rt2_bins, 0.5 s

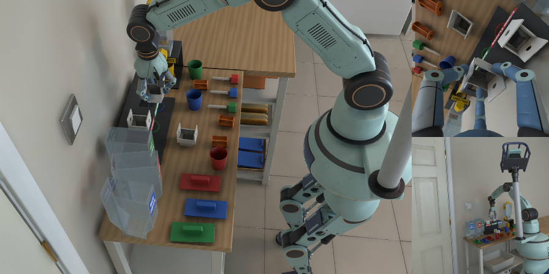R 571 -48 1023, 0 -10 -100, 100 -1 0, 50, tips 0 -32 146, 29 16 146, -29 16 146. Base. Camera 317 843 1878, 7 -64 -76, -99 -10 -1

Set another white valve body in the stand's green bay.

0 153 117 114 128 128 128 193 128 128 128 128 129 128 128 128 128 128 128 128
